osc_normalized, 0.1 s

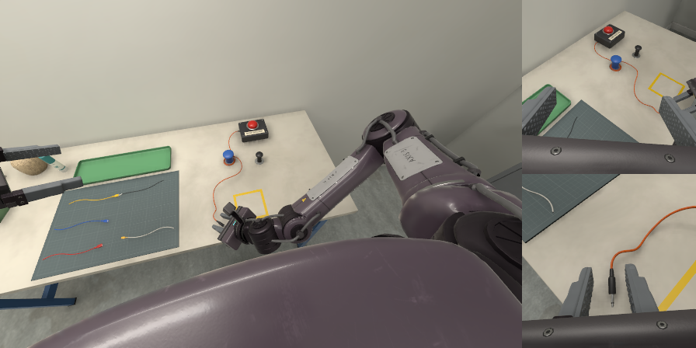R 346 53 40, 54 55 -64, 71 -70 0, 33. L 443 308 321, 46 -73 -50, -85 -53 0, 110. Camera 121 -17 638, 51 -15 -84, -27 -96 0

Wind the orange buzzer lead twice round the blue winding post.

[-0.036, -0.035, 0.115, 0.000, 0.000, 0.000, 0.39, 0.000, 0.000, 0.000, 0.000, 0.000, 0.000, -1.00]
